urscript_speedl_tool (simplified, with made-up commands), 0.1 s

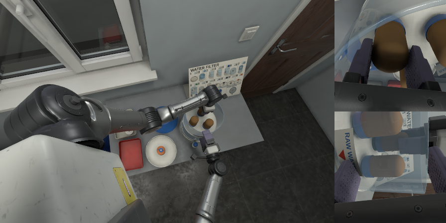R 205 787 159, -24 17 96, -4 -98 17, 94. L 215 784 323, 0 100 0, 15 0 -99, 46. Base. Head 60 69. Camera 1820, 0 93 36, 100 0 0

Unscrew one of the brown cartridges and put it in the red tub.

right: speedl(in_tool([0.000, 0.000, 0.000, 0.00, 0.00, 0.00]), a=5)
right: rq_move(0)
left: speedl(in_tool([0.004, -0.003, -0.007, 0.00, 0.00, 0.00]), a=5)
left: rq_move(160)
set_base([0.000, 0.000, 0.00])
set_head([0.00, 0.00])
